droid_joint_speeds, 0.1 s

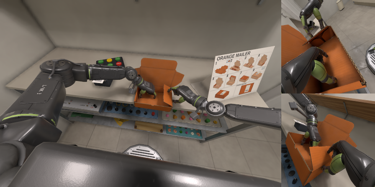R joints 92 64 -128 123 134 22 -47, 443 -130 942, 33 46 -83, 69 48 54, 32, tips 14 13 124, 16 77 125, 6 44 74, -10 41 67, -22 40 60. L joints 82 30 -104 91 105 -38 -36, 457 9 876, 0 -2 -100, -7 100 -2, 57, tips 15 4 124, 15 -91 126, 6 -44 73, -10 -41 65, -22 -39 59. Torso joints 448. Base. Head 8 54. Camera 92 7 1408, 59 8 -80, 14 -99 0

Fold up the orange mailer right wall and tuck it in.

[-0.34, 0.03, 0.61, -0.27, -0.73, -0.89, 0.43, 0.82, -0.051, 0.052, -0.011, -0.001, -0.043, -0.010, 0.001, -0.001, -0.018, 0.000, 0.000, -0.020, 0.008, 0.000, -0.011, 0.00, 0.00, 0.00, 0.00, 0.00, 0.00, 0.00, 0.45, 0.000, 0.000, 0.000, 0.000, 0.000, 0.000, 0.000, 0.000, 0.000, 0.000, 0.000, 0.000, 0.000, 0.000, 0.000, 0.000, 0.000, 0.000, 0.00, 0.00, 0.00]
